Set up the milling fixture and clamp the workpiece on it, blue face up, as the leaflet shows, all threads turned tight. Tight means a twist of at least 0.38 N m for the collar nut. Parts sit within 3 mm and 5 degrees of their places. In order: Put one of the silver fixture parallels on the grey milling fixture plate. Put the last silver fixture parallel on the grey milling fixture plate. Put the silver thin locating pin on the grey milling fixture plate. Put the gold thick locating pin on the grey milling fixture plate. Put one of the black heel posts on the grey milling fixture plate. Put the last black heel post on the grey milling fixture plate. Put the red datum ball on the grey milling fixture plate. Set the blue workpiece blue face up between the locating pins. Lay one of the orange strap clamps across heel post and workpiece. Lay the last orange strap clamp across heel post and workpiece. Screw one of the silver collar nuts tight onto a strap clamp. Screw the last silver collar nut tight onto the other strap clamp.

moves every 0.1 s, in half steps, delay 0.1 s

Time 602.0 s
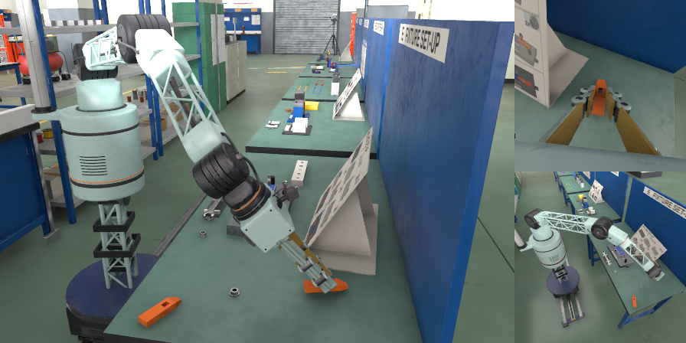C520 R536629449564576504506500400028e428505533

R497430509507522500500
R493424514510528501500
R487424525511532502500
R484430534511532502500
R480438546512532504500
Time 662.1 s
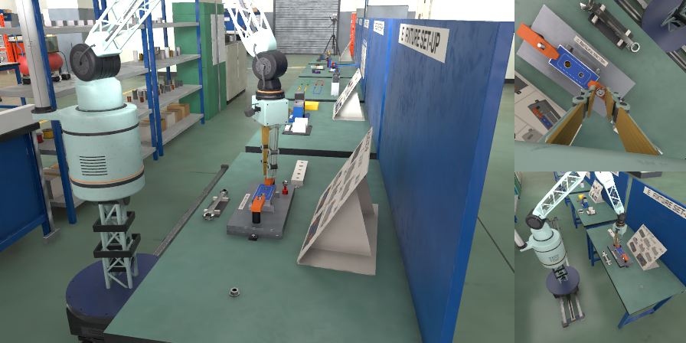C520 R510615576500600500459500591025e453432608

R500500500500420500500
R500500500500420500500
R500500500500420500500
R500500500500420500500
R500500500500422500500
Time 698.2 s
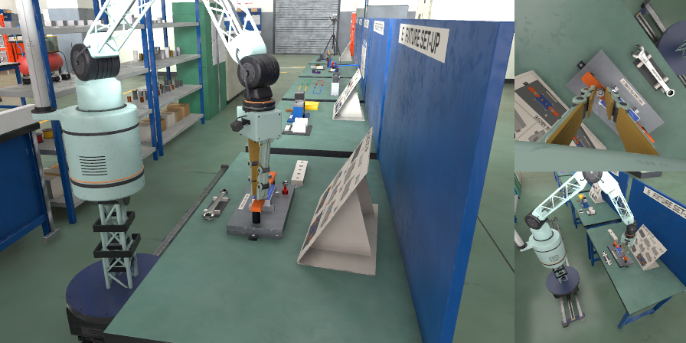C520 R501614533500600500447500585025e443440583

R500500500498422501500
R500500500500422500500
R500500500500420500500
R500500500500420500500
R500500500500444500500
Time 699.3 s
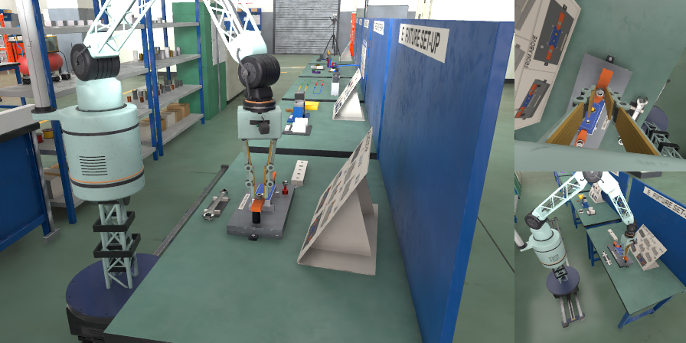C520 R501614533500600500400500498023e443440583

hold
hold
hold
R500500500500502500500
R500500500500526500500
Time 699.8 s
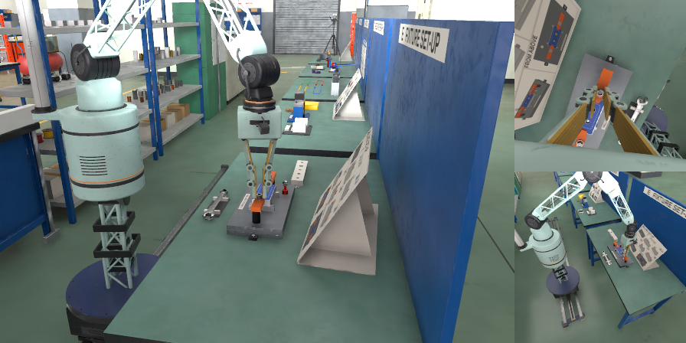C520 R501614533500600500400500498016e443440583

R500500500500558500500
R500500500500576500500
R500500500500580500500
R500500500500580500500
R500500500500580500500
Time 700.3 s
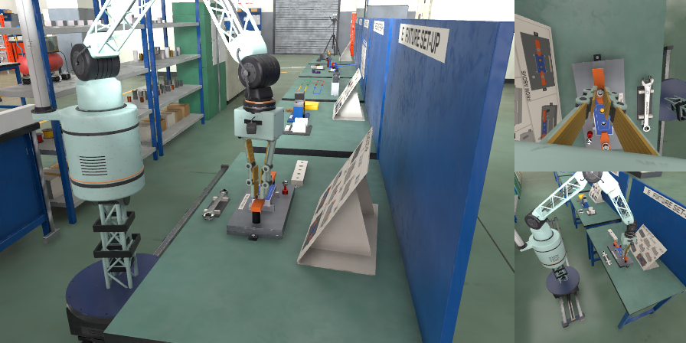C520 R501614533500600500417500556016e444440583

R500500500500578500500
R500500500500580500500
R500500500500580500500
R500500500500580500500
R500500500500580500500
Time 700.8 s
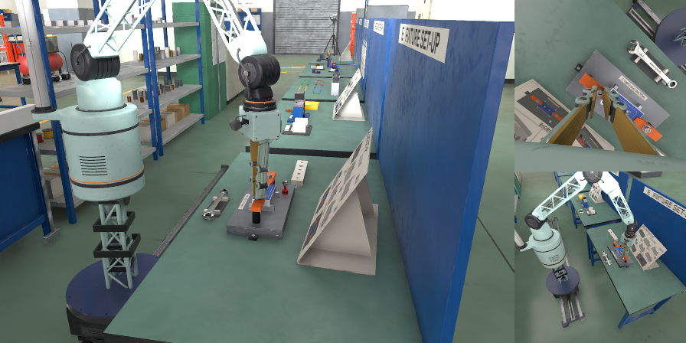C520 R501614533500600500480500598016e444440583

R502500499500578500500
R502500499500578500500
R502500499499580498500
R502500499499580498500
R502500499500580500500
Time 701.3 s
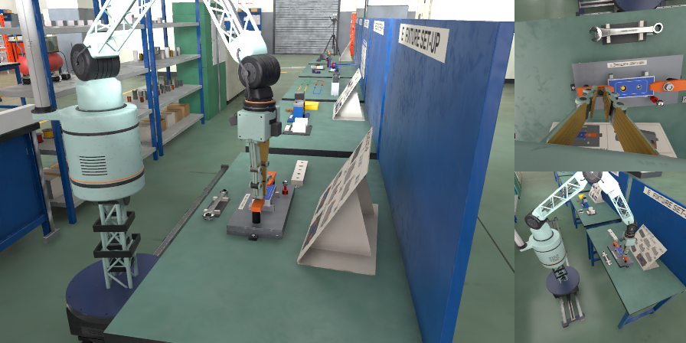C520 R501614533500600500555500584016e444440583

R502500499500580500500
R502500499499580498500
R501500497499580498500
R501500497500580500500
R501500497500578500500
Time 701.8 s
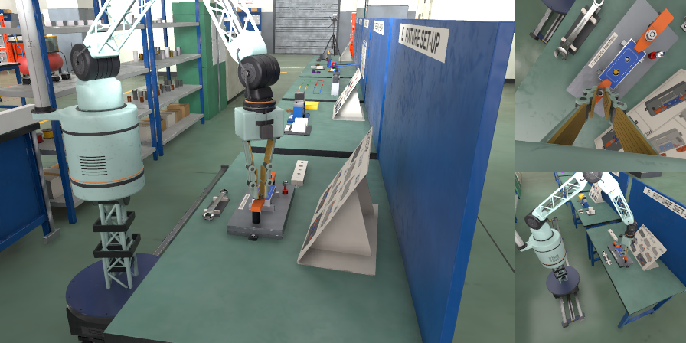C520 R501614533500600500598500521016e444440583

R500500500500578500500
R499500498500580500500
R499500498500580500500
R499500498498580501500
R499500498498580501500
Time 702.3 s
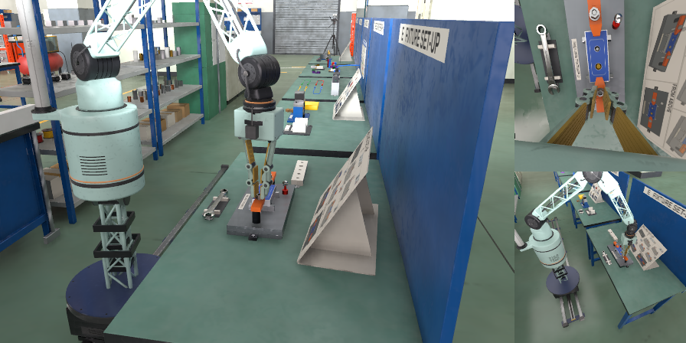C520 R501614533500600500585500447016e444440583

R499500498500580500500
R499500498500580500500
R499500498500580500500
R499500498500580500500
R499500498500578500500
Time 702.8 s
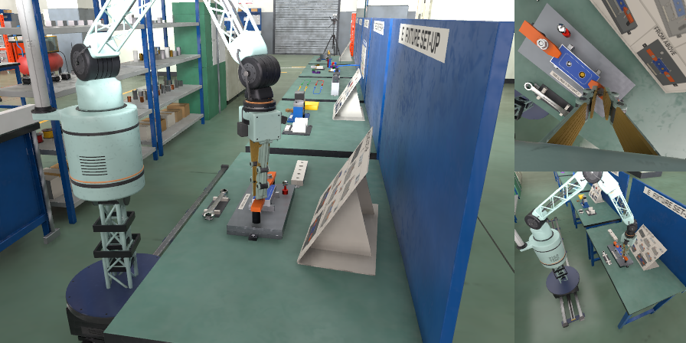C520 R502614533500600500523500403016e444440583

R499500498500578500500
R499500498500580500500
R500500500498572501500
R500500500498542501500
R500500500500512500500
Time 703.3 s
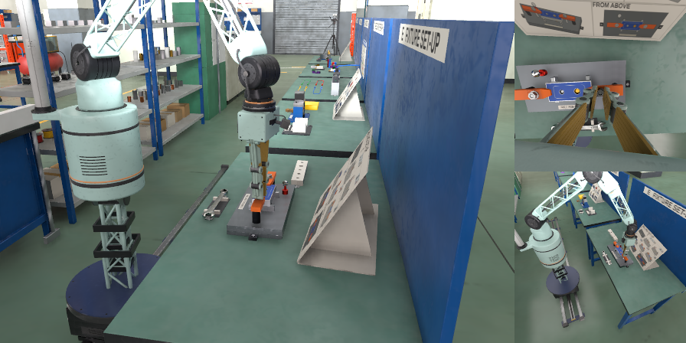C520 R502615533500600500457500410016e444440583

hold
hold
R499500498500500500510
R499500498500500500509
hold
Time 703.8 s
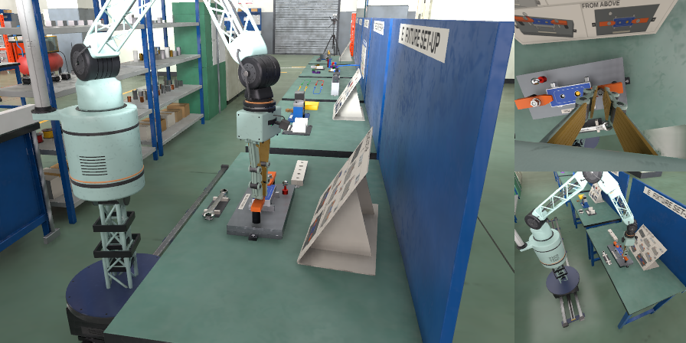C520 R501615533500600500452500412022e444440583

hold
R501500502500492500500
R501500502500462500500
R500500500500432500500
R500500500500420500500
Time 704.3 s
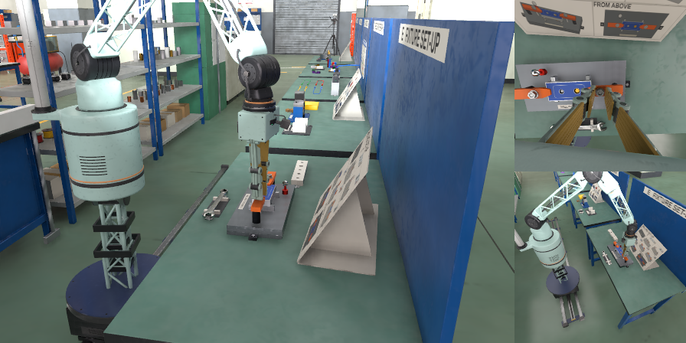C520 R501615533500600500478500402025e444440583

R500500500500420500500
R500500500500420500500
R500498500500420500500
R500498500500420500500
R500500500500420500500
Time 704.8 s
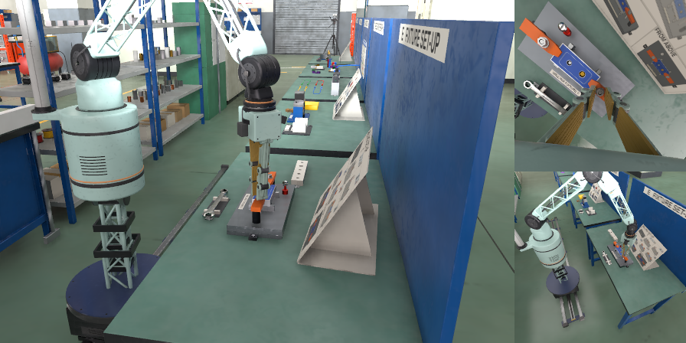C520 R501614533500600500553500415025e444440583

R500502500500422500500
R500500500500422500500
R500500500500420500500
R500500500500420500500
R500500500500420500500
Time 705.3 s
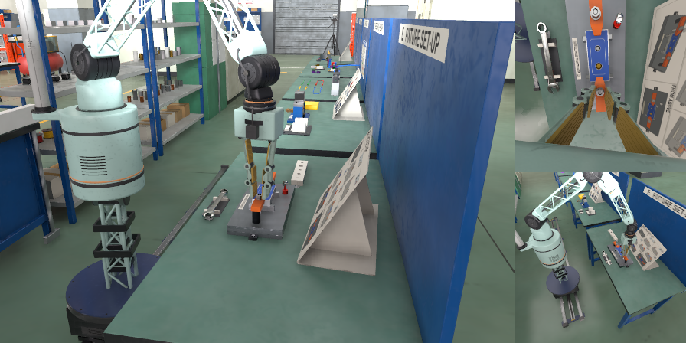C520 R501614533500600500597500477025e444440583

R500500500500420500500
R500500500500420500500
R500500500500422500500
R500500500500422500500
R500500500500420500500
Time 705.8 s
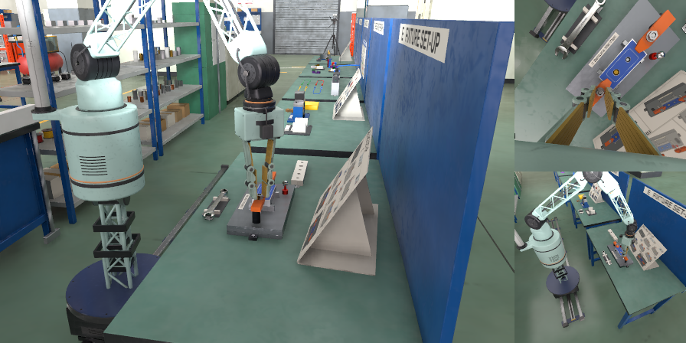C520 R501614533500600500586500552025e443440583

R500500500500420500500
R500500500500420500500
R500500500500420500500
R500500500500420500500
R500500500500420500500
